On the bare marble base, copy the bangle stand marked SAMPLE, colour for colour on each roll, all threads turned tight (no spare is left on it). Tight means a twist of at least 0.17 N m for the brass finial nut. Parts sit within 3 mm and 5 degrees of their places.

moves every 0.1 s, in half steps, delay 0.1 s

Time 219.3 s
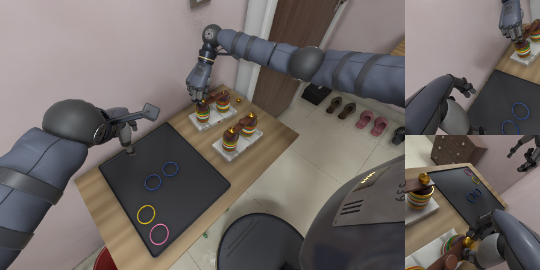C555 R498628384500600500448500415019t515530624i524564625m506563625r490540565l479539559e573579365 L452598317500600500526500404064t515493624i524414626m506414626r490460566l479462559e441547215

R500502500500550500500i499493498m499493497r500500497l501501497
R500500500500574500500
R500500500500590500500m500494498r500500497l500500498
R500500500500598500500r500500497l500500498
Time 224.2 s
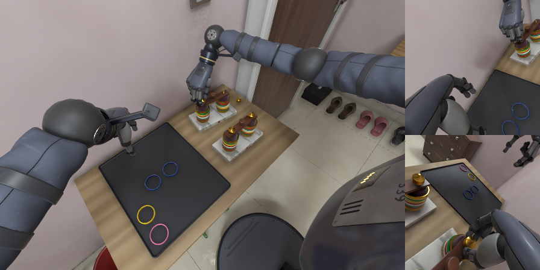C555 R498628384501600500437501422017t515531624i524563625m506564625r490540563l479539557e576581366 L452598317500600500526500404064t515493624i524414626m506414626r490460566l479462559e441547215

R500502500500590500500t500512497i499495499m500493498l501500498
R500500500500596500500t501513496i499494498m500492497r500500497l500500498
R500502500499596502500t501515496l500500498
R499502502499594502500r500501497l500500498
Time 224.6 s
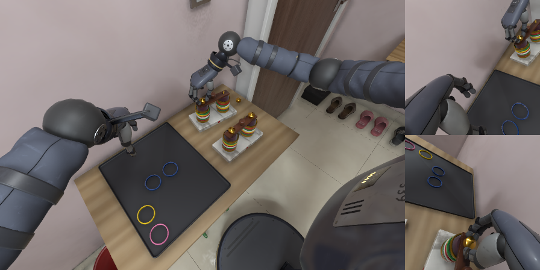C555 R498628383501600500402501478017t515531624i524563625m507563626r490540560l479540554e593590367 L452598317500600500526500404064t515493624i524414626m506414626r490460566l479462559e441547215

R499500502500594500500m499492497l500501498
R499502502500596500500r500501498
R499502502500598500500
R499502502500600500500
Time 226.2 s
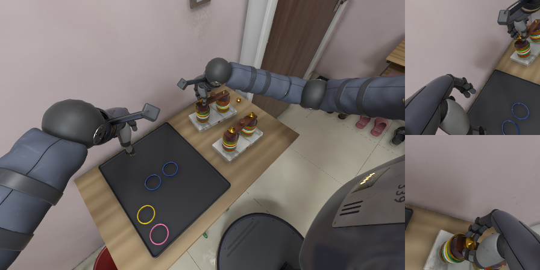C555 R498628383500600500461500592020t515529625i524563625m506563625r490543556l478542551e585600357 L452598317500600500526500404064t515493624i524414626m506414626r490460566l479462559e441548215

R504500502498408499500t499497500i500505500m500505500
R502498501500400500500t500497499i500503500r500498504l500499503
R500498500500398500500i500502500m500502500
R500498500497400501500t500499499r500498507l501498506
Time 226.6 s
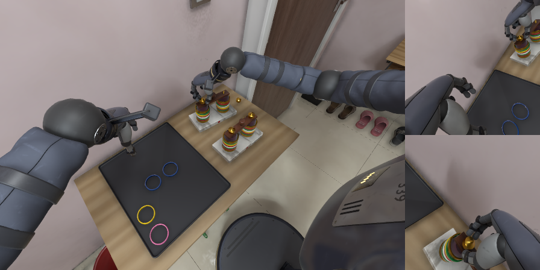C555 R498628384501600501412501548028t515525625i524567625m506568625r490542558l478541552e596597363 L452598317500600500526500404064t515493624i524414626m506414626r490460566l479462559e441548215

R500498500497404501500r500500504
R499498502499404502500r500500504l500500503
R498500499499404502500r500500502l500500502
R498500499497404501500r500500502l500500502
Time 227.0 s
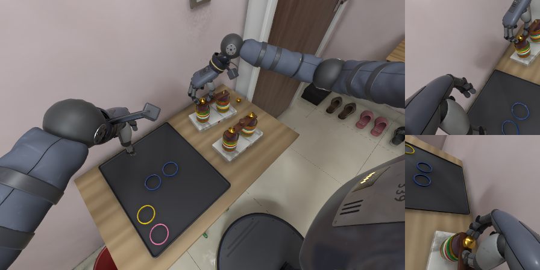C555 R498628384501600501403501477028t515525624i524568625m506569625r490541563l478540557e596590367 L452598317500600500526500404064t515493624i524414626m506414626r490460566l479462559e441548215

R498500499497404501500r500500502
R498498499499414502500
R500500500499432502500r500499501
R502500501500458500500
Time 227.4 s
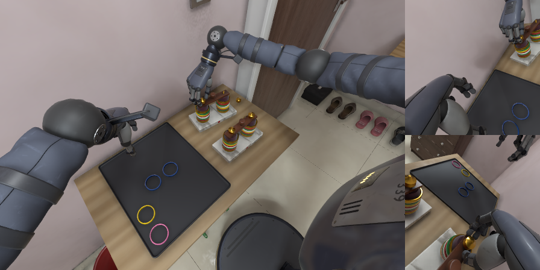C555 R498628384500600500438500422028t515525624i524568625m506569625r490541565l478539559e580582366 L452598317500600500526500404064t515493624i524414626m506414626r490460566l479462559e441548215

hold
hold
hold
Rt500501500i500498500m500497500
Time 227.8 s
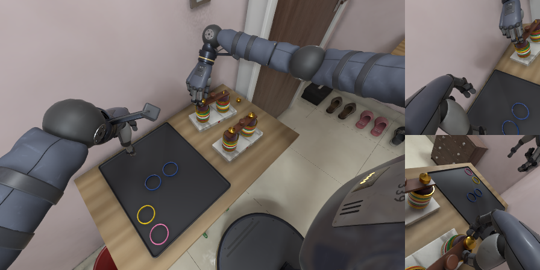C555 R498628384500600500448500414028t515525624i524568625m506569625r490540566l478539559e573579365 L452598317500600500526500404064t515493624i524414626m506414626r490460566l479462559e441548215

Rt500504500i500496500m500495500
Ri500496500m500495500
Ri500496500m500494499
R501500498t500503500i500495500m500500499
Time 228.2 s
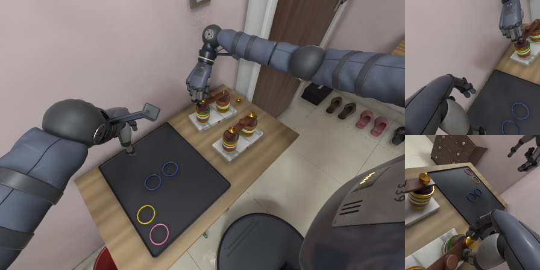C555 R498628384500600500448500415022t515528624i524564625m506565626r490540566l478539559e573579365 L452598317500600500526500404064t515493624i524414626m506414626r490460566l479462559e441548215

Rt500503500
Rt500501500i499500500m500498500
Rt501506499i499498499m500495499r500500499l501500499
R500500500500502500500t501507498i499497499m500494499r500500497l501500497
R499500502500520500500t501508498i499496499
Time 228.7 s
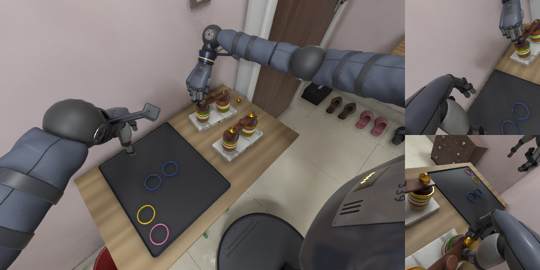C555 R498628383500600500448500415019t515529624i524563626m506564626r490540566l478539559e573579365 L452598317500600500526500404064t515493624i524414626m506414626r490460566l479462559e441548215

R499500502500544500500t501508498r500500497
R502500501500570500500t500509497i499496498r500500497l500500498
R502500501500588500500i499495498m499495498l500500498e591538511
R502500501500596500500t500510497m499494497r500500497l500501498
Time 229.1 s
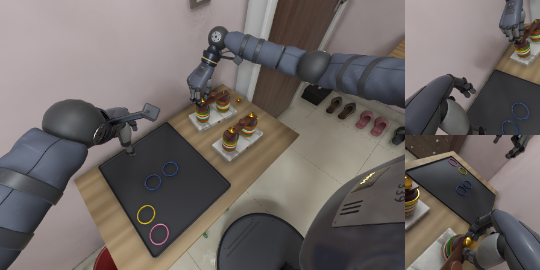C555 R498628383501600500424501435018t516530624i524562625m507563625r490540562l479540556e583585367 L452598317500600500526500404064t515493624i524414626m506414626r490460566l479462559e441548215

R500500500502596501500t500511497i499494498m500493497r500501497l501501498
R500500500502594501500l500501498
R500500500499594502500r500501497l500501498
R500500500499596502500l500501498
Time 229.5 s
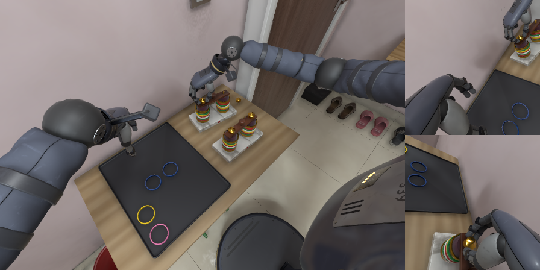C555 R498628383501600501400501501017t515530624i524562625m507563625r490541559l479541553e598590367 L452598317500600500526500404064t515493624i524414626m506414626r490460566l479462559e441547215

R502500501500598500500
R501500503500600500500r500501499
R499498502500600500500
R499498502501590498500
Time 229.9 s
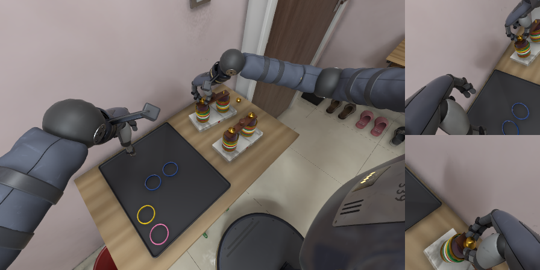C555 R498628383500600499426500568017t515530624i524562625m507563625r490541557l479542551e595596363 L452598317500600500526500404064t515493624i524414626m506414626r490460566l479462559e441547215

R501498503501572498500i499495499r499502499
R502498501503546499500
R502498501503520499500
R502498501500504500500
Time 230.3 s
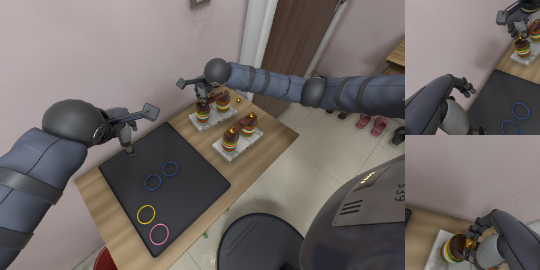C555 R498628383500600500469500595017t515530624i524562625m507563625r490543556l479542551e584599357 L452598317500600500526500404064t515493624i524414626m506414626r490460566l479462559e441547215

hold
hold
Rt500505499i500498500m500497499
Rt500499500i500501500m500501500
R502498501500482500500t500498500i500502500m500502500
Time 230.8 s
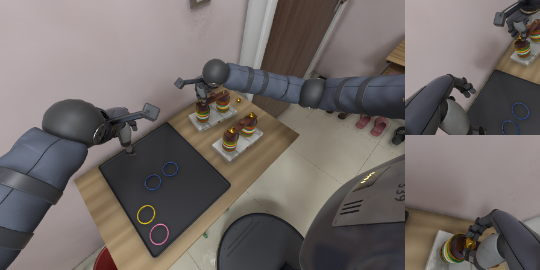C555 R498628383500600500474500596018t515530624i524562625m507563625r490543556l478542551e583599357 L452598317500600500526500404064t515493624i524414626m506414626r490460566l479462559e441547215

R502498501500460500500t500497500i500503500m500503500
R502498501500436500500i500503500m500503500
R500500500498414499500t500498500e559480534
R501500498498402499500t500499500i500503500m500502500r500499501l500500501
